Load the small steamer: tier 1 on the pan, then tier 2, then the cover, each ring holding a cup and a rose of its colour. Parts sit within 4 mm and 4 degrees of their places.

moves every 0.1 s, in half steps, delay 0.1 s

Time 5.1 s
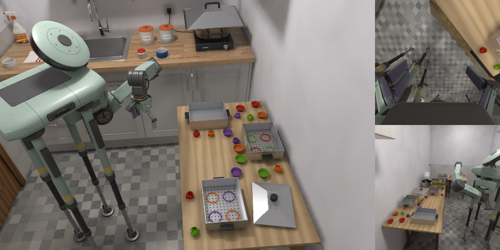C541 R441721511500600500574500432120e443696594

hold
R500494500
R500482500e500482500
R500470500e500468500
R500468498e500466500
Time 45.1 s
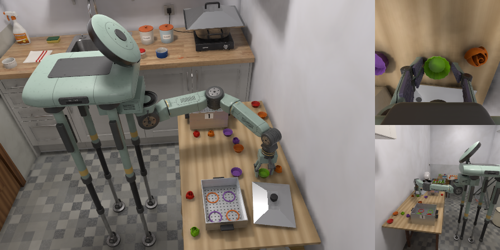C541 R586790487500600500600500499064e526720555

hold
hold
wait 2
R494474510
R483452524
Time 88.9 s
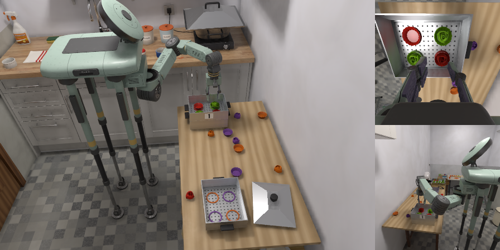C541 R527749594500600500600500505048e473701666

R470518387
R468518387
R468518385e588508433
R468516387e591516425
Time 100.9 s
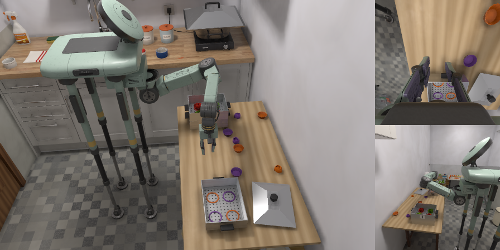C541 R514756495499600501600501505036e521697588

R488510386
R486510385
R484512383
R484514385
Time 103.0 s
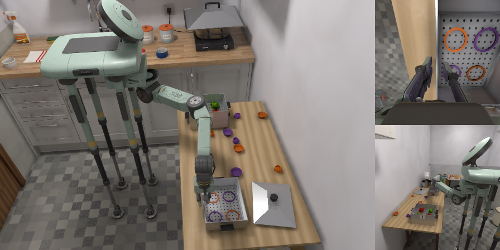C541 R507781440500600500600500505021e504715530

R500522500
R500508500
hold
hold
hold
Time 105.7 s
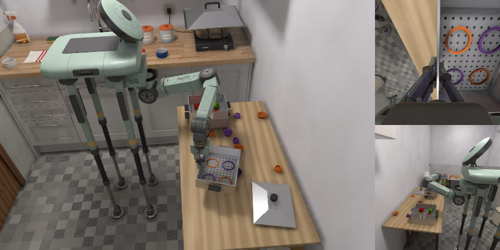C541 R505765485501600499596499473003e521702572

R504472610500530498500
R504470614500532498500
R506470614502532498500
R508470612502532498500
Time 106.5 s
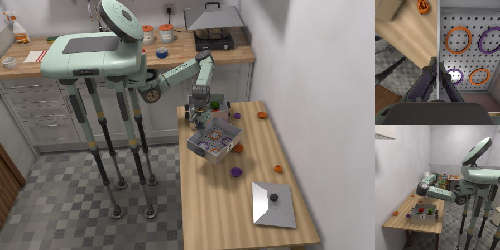C541 R508754531501600498574498433003e517701619

R514474611500534498500
R516474613500534498500e434512604
R516476613500534498500e423502599
R516480611500534500500e411492595
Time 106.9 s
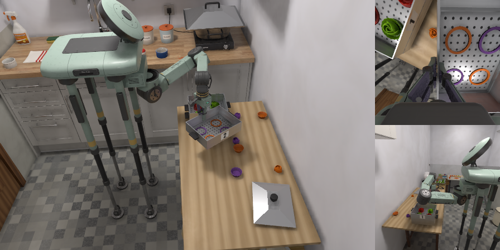C541 R511749554501600498555498417003e506706641

R518486613500534498500e401492591
R520490613500534498500e399496581
R518492615500532498500e393496572
R518494611500530500500e394492562
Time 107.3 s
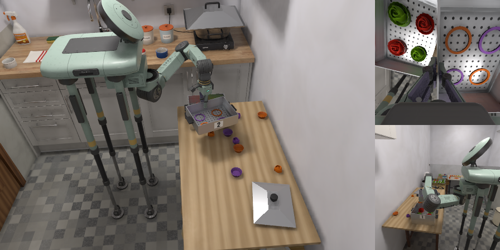C541 R515746577500600498533498406003e487705660

R516496615500530498500e392494552
R516496615498528498500e393492542
R512498612498524498500e401500535
R510498610500518500500e409494525
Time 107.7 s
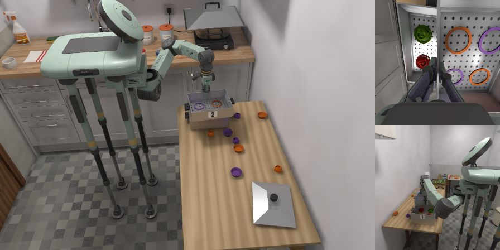C541 R518746601500600498512498401003e466704671

R503504602500510500500e421504519
R499510588e433516518
R498520558e457526515
R499522532e478522509
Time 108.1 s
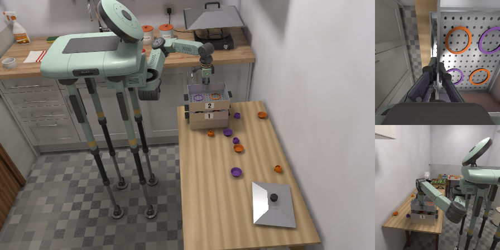C541 R518748621500600499505499400003e449705675

R500514510e490514506
R500504502e496506502
Re498504502
hold
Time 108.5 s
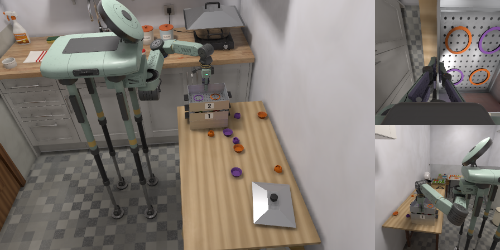C541 R518751624500600499505499400003e446708676

R500498500496500500500
R500504500
R500508500496502500500
R500512500
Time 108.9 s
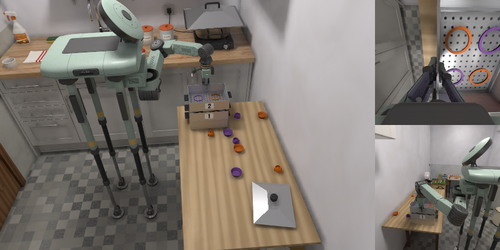C541 R518752624500600498505498400003e446709676

R500514500496500500500
R500514500
R498512500
R498506500
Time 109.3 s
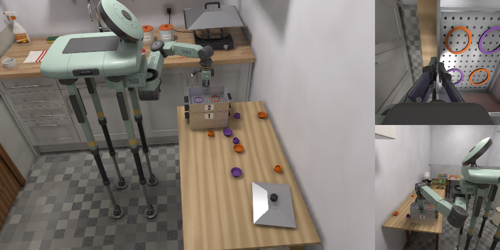C541 R518755624500600497505497400003e446711677

hold
hold
R500502500500500500514
hold
hold
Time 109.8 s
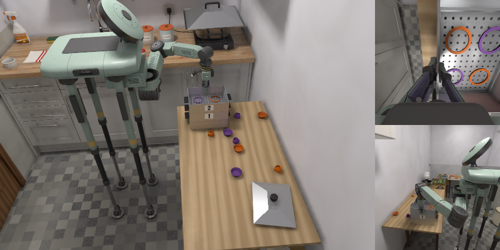C541 R518755624500600498505498400004e446711677

hold
hold
hold
hold
hold
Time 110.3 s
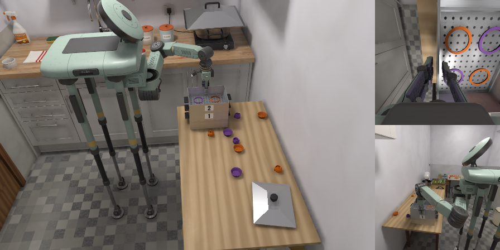C541 R518755624500600497505497400020e446711677

R500472500
R500442498
R500424498
R504428492
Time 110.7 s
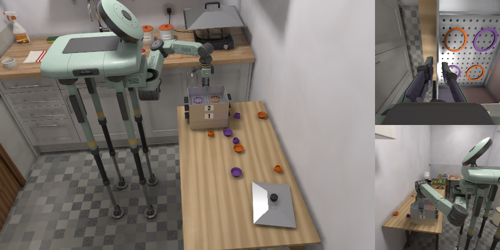C541 R518748624500600497505497400020e446709676

R515454472500498500500e527460485
R528482447500496500521
R541496421502494500500
R549500406502492500539
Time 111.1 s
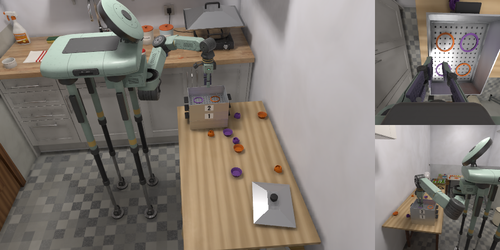C541 R522740616500600497507497400023e451701673

R551500400502490500500
R553500400502488500539
R553500398502488500500
R553500400500488500500e598496441
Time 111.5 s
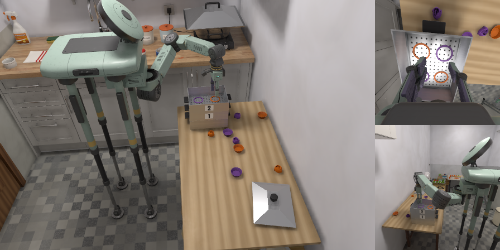C541 R533740596499600500514500401055e471694664

R553500400500488498500e596504437
R551502404500490498500
R547506408500492498500
R543514415
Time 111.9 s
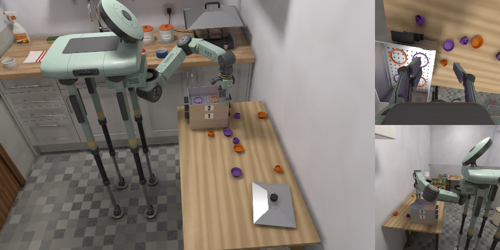C541 R543740575499600501522501402073e491692651

R530538447
R515560472
R504564492
R502550498
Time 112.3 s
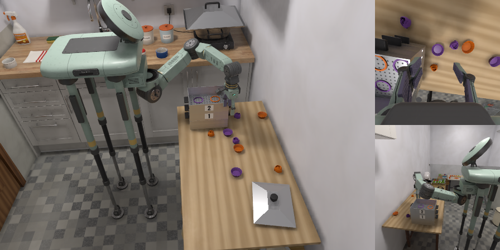C541 R549749565500600501523501403073e501694641

R500530500
hold
R500502502
hold
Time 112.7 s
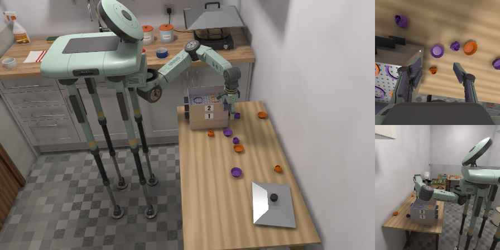C541 R549754565500600500523500403073e502697642

hold
hold
R498530500
R496564500
R496594500
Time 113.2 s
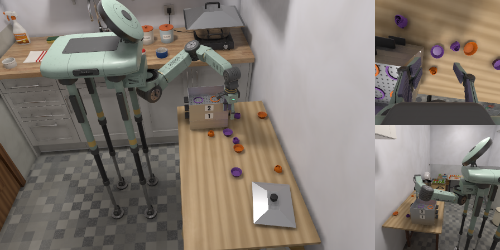C541 R549756565500600500523500403073e502698643

R498608500
R500612500
R500608500500498500497
R500582500
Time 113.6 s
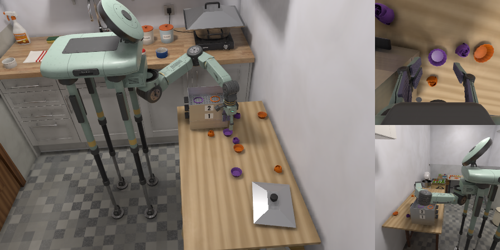C541 R548777565500600500523500403073e504708644

R498554500500500500493
R500526500
R500510500
hold
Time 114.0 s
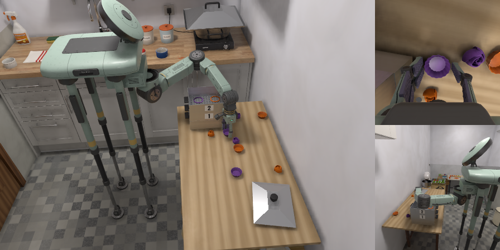C541 R548790565500600500523500403065e506714644

hold
R500500502500500500489
hold
R500500500
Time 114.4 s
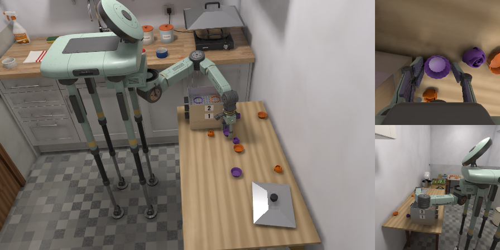C541 R548790565500600500523500403062e506714644

hold
hold
hold
R500472500
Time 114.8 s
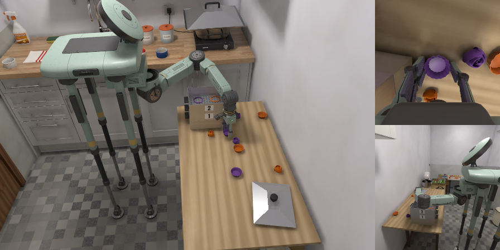C541 R548790565500600500523500403056e506714644

R500440500
R500410502
R500398500
R500390500
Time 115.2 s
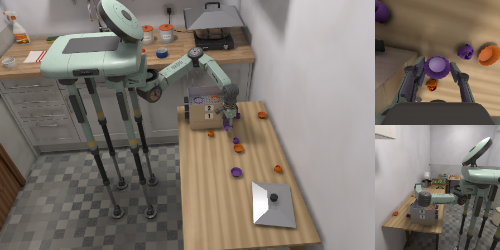C541 R548777566500600500523500403056e505709644

R500388500
R498388502e482444493
R496390506e482450493
R490400512500496500500e486478504
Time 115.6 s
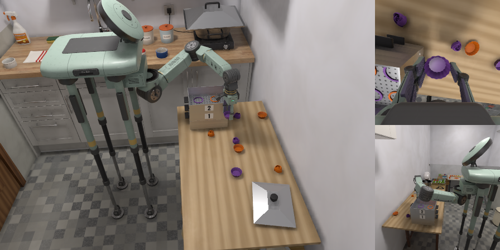C541 R548754566500600500523500403056e501698643

R479416521500488500500e484492513
R465444541500470500500
R450470556500454502500
R444484562500444502500
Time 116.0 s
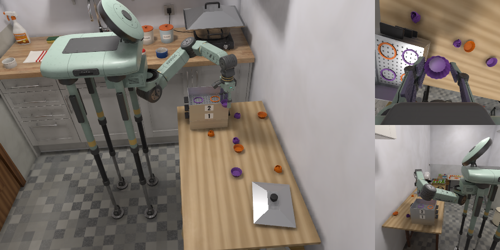C541 R542738572501600500537500407056e496693646

R444490560500440502500
R444492558500436500500e436504550
R448494556500436502500e442514546
R450494556500436502500
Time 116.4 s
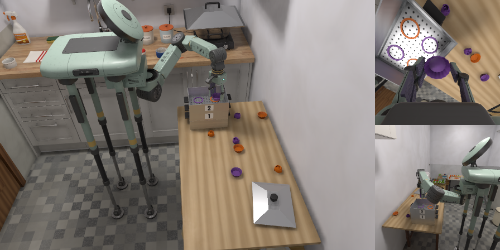C541 R531736584501600500572499431056e482691657

R448494556500436502500
R446492556500436502500
R446494558502438502500
R440500566502438502500
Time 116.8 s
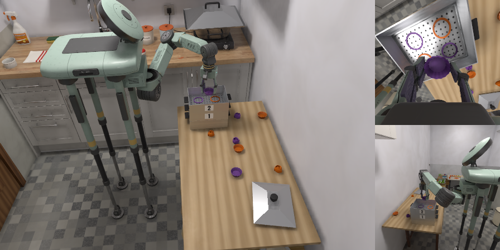C541 R520734596500600499595499470056e466690665

R436510570500442500500e397514531
R444534560500462500500e417536531
R456558547500482502500e437544528
R475562527
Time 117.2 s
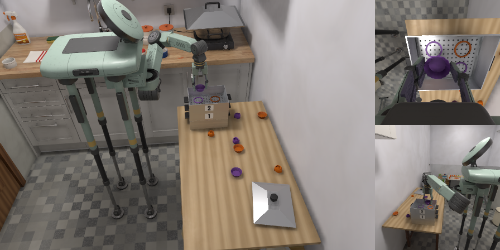C541 R508739609501600500600499504056e446692671

R492548510
R500526502
hold
hold
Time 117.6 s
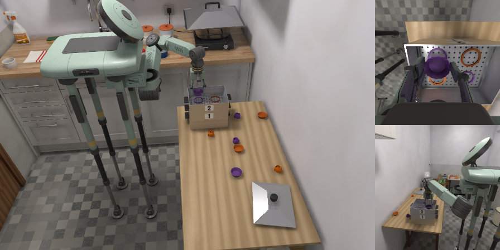C541 R506747611500600500600500505056e441698674

hold
R500524498
R500546498
R500554500
R500542500
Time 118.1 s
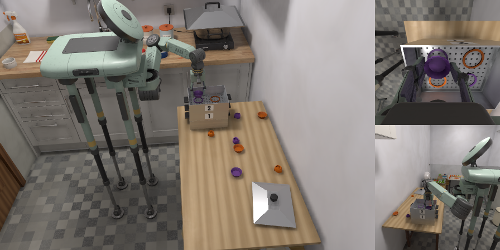C541 R506752611500600500600500505056e442700674

R498530500
R500520500
R500510500
R500504500500500500509
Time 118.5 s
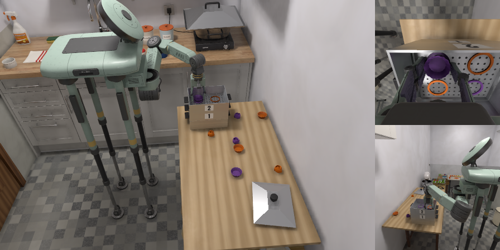C541 R506759611500600500600500505056e442703675

hold
hold
hold
hold
hold
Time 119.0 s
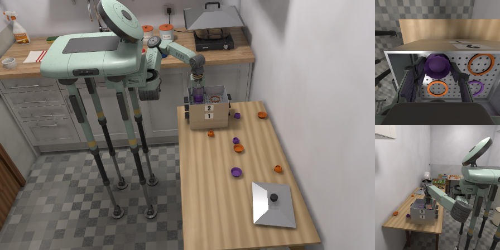C541 R506759611500600500600500505059e442703675

hold
hold
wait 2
R500472500
R500442500
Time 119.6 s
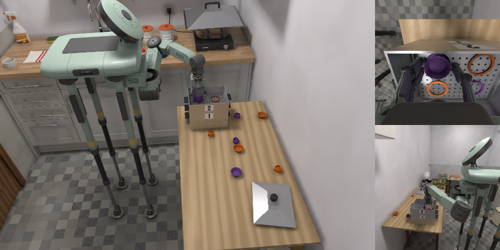C541 R506759611500600500600500505065e442703675

R504414500
R512404498
R534406497504506500500
R560422494506514500500
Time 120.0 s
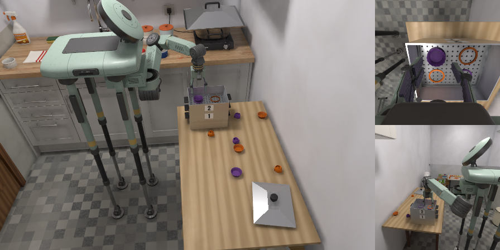C541 R507741611500600500600500504065e442697673

R584456493510524500500e581462469
R600486493512530498500
R610506492514538496500
R612514492514542496500
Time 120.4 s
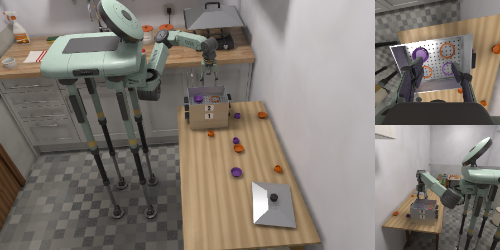C541 R525733609501600507599500487065e457689667

R612518492516546495500
R612518492516548493500
R610518492514548490500
R612520492512548490507
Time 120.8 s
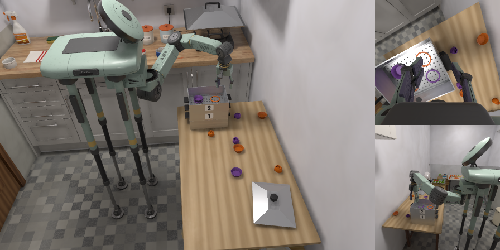C541 R548737608507598516590501456065e477691660

R608526492508548492500
R606532492506546494500
R602544491502544494500
R598556491500540496500
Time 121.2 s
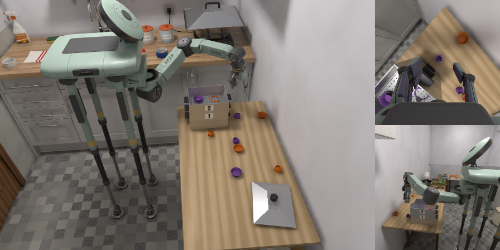C541 R570742606516597517571501429072e490696653

R594566493500536498500
R590568493500532498500
R590568493500528496500
R588570493500524496500
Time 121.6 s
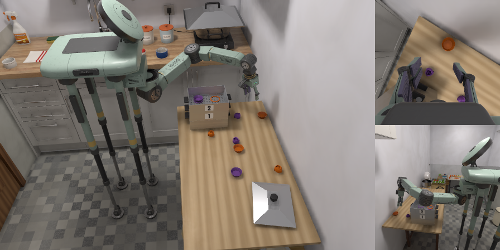C541 R589755604520597512551500414072e500705648

R580572493500516498500
R570574494
R548564496
R526550499
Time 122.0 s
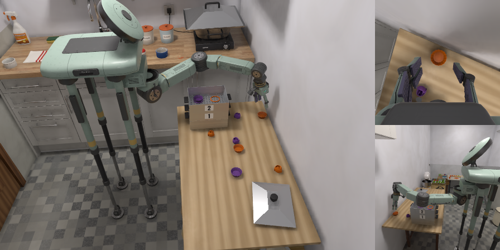C541 R604769603521597510543500410072e510714639

R510528500
R504514500
hold
hold
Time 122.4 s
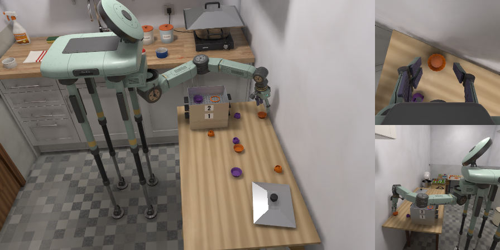C541 R606774603522597510543500410072e512717637

hold
R498522502
R498542502
R498560502
R500562500500500500497
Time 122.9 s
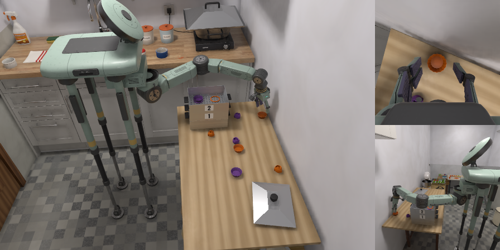C541 R606778603522597510543500410072e512719637

R500552500
R500536500500500500494
R500516500
R500508500
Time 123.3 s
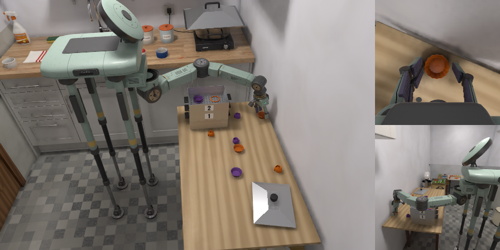C541 R606789603522597510543500410066e512724638

hold
hold
R500500500500500500489
hold
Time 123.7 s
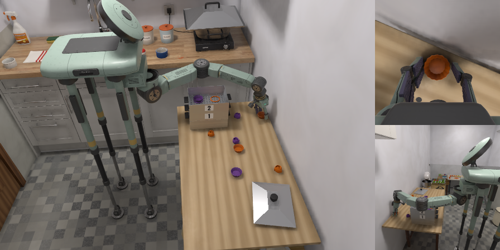C541 R606790603522597510543500410065e512725638

hold
hold
hold
hold
R492472500
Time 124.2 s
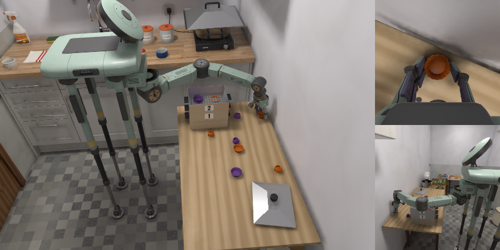C541 R606790603522597510543500410056e512725638

R484444499500498500500
R466420497500494498500
R450414492500488500500
R438412492500484500500
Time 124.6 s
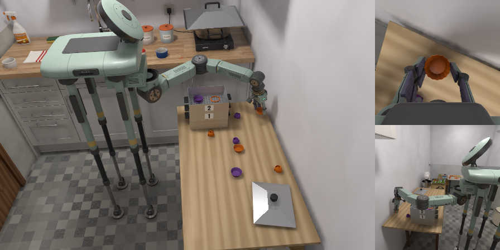C541 R601778602523597511546499411056e510719640

R432416492500480502500
R428416492500476502500
R428416492500474502500
R426416491500472502500
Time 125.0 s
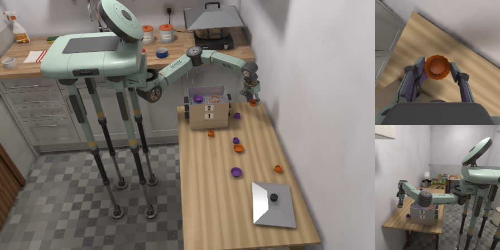C541 R587760601521597514558499419056e503708646

R424416491500470502500e472454511
R422420489500468502500
R422428489500466502500
R410440489500458502500
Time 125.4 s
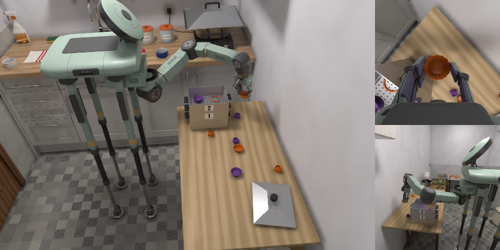C541 R572744599517597518574499433056e497698649

R398458489500454502500
R392474486498452502500
R390484486498452504500
R390488486496452504500
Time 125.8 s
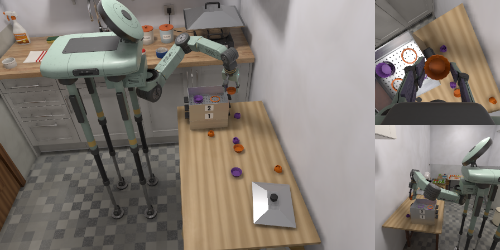C541 R551735596511597522591499459056e488689651

R388488486496452504500
R388488484492456504500
R390490484490460504500e461508529
R390500484492468504500e465516529
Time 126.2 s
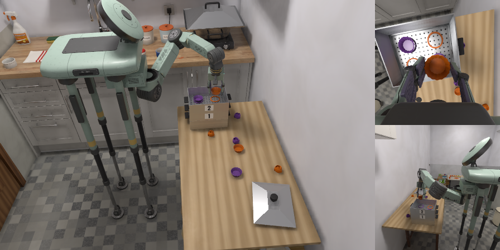C541 R528733593503598521600499490056e478684655

R396516486498476502500e467506521
R418540489506486502500
R442560492508494502500
R468564497506498504500
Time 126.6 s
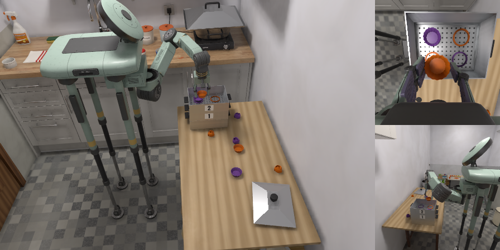C541 R510738591500598522600499505056e471685659

R488548500504500502500
R498524500
R498510498
hold
